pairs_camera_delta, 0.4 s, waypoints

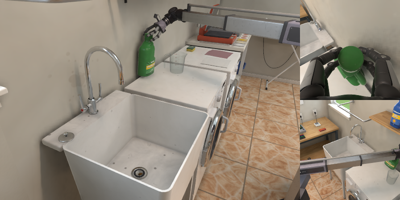R -15 -435 1490, -75 66 -6, -45 -44 78, 35, tips 18 -24 145, 18 27 145, -18 34 146, -18 -32 145. Camera 1462, 1 -88 -48

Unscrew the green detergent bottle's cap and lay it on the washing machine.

position x=+33 y=+27 z=-51 rotation rx=+0.3 ry=-10.3 rz=-5.6 grip=-15 thumb thumb_x=-1 thumb_y=+25 thumb_z=-11 index index_x=+0 index_y=-41 index_z=-20 middle middle_x=+0 middle_y=-45 middle_z=-19 ring ring_x=+0 ring_y=+43 ring_z=-18
